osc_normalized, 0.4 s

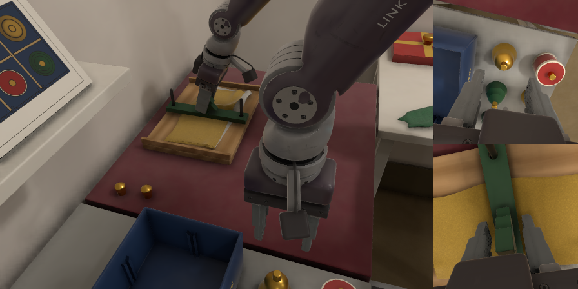R 628 -207 56, 31 -2 -95, -3 -100 1, 40. L 371 191 144, 0 0 -100, -100 1 0, 51. Base. Camera 350 473 533, 27 -72 -64, -95 -30 -6

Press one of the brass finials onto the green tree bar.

[-0.015, 0.042, 0.305, 0.011, -0.017, 0.013, -0.06, 0.000, 0.000, 0.000, 0.000, 0.000, 0.000, -0.08, 0.000, 0.000, 0.000]
